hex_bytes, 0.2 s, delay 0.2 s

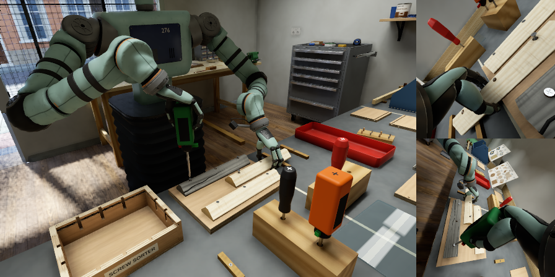R -73 231 575, -1 100 8, 100 0 5, 36, tips 22 16 104, 17 65 105, 3 65 105. L 174 425 689, -1 100 0, -60 0 80, 45, tips 13 -10 105, 17 -67 105, 3 -67 106. Base. Camera 1251, -2 43 90, 100 5 0

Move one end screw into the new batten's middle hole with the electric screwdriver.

8017FF806800800800BC8800800800800800800800800800800800800800800800A16800800800800800800800800800800800800
